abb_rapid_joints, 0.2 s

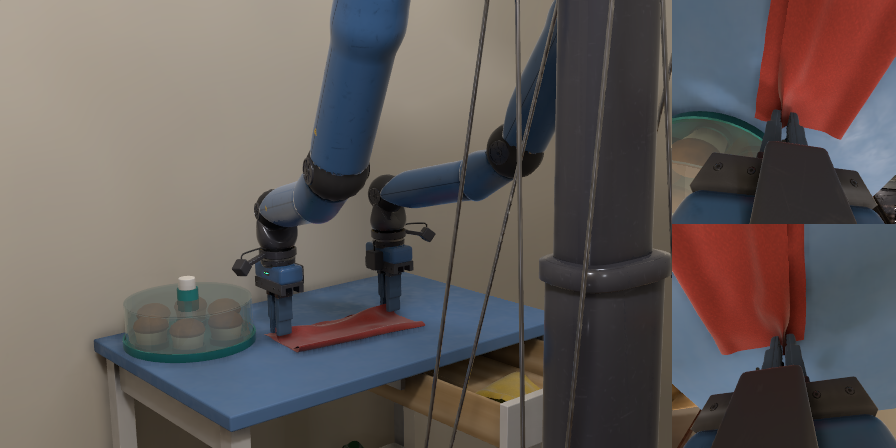R joints -10 21 56 0 -77 -80, 538 -136 844, -1 -1 -100, 100 0 -1, 9. L joints -12 23 53 0 -76 -78, 544 115 844, 0 0 -100, -100 0 0, 12. Torso joints 836. Base. Camera -984 1012 1401, 81 -55 -20, -56 -83 -3
T_ROB_R: MoveAbsJ [-10.1,21.2,55.7,-0.3,-77.3,-80.1], vmax, fine, tool0;
T_ROB_R: g_MoveTo 9.4;
T_ROB_L: MoveAbsJ [-12.1,22.8,53.3,0.1,-76.0,-77.7], vmax, fine, tool0;
T_ROB_L: g_MoveTo 11.9;
Set_torso [835.9];
Set_base [0.0,0.0,0.0];

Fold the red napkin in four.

T_ROB_R: g_MoveTo 24.4;
T_ROB_L: g_MoveTo 20.4;
